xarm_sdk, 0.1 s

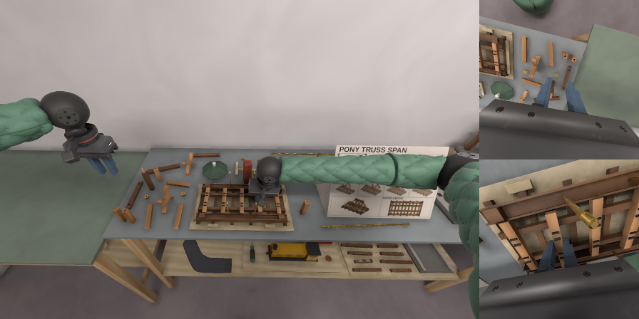R 601 -68 941, 14 7 -99, -2 100 7, 15. L 541 428 1161, 0 0 -100, 0 100 0, 28. Base. Head 1 43. Camera 145 6 1593, 73 2 -69, 3 -100 0
right.set_servo_cartesian([601.1, -67.8, 941.3, 176.0, 8.3, -179.5])
right.set_gripper_position(116)
left.set_servo_cartesian([541.1, 428.3, 1160.5, -180.0, 0.1, -179.8])
left.set_gripper_position(216)
base.move(0.0, 0.0, 0.0)
head.move(1.4, 43.0)

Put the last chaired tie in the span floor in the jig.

right.set_servo_cartesian([600.0, -68.0, 938.1, 176.0, 8.2, -179.5])
right.set_gripper_position(0)
left.set_servo_cartesian([541.3, 428.4, 1160.4, -180.0, 0.1, -179.8])
head.move(1.3, 42.9)
